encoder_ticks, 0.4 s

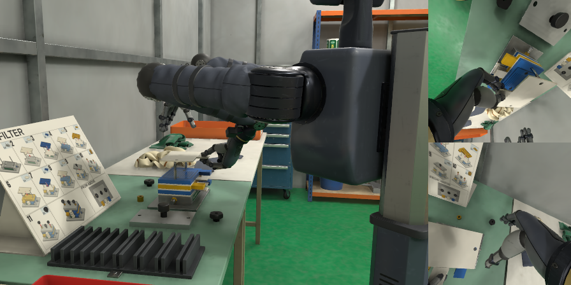R joints 92 -1 -77 48 79 -72 21, 659 86 221, -19 2 -98, 85 51 -16, 96, tips 15 -12 123, 21 106 124, 4 106 125, -13 107 122, -28 104 102. L joints 95 18 -110 121 45 -94 -50, 507 79 143, 94 31 -15, 11 14 98, 0, tips 15 -42 124, 26 -53 125, 7 -55 126, -10 -40 62, -21 -38 55. Torso joints 658. Base. Camera -500 791 398, 79 -59 -17, -59 -80 1
3090,2037,1173,2596,2949,1225,2283,96,15,-12,123,21,106,124,4,106,125,-13,107,122,-28,104,102,3124,2253,792,3428,2556,973,1481,0,15,-42,124,26,-53,125,7,-55,126,-10,-40,62,-21,-38,55,658,0,0,2048

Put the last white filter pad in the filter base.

3090,2036,1173,2593,2949,1225,2281,96,15,-12,123,21,106,124,4,106,125,-13,107,122,-28,104,102,3123,2252,791,3420,2555,978,1476,0,21,-80,101,19,-35,116,4,-35,114,-10,-40,62,-20,-38,54,658,0,0,2048
